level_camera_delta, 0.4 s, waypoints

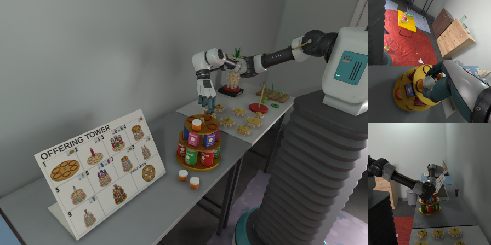R 138 482 954, 0 100 0, 24 0 -97, 29, tips 16 23 124, 24 68 126, 6 66 125, -10 43 56, -22 41 51. Base. Camera 721, 3 50 86, 100 -6 0

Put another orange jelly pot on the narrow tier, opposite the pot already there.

R499502500500501499486t501511498i499495499m500495498r500500500l501500500 B501500500
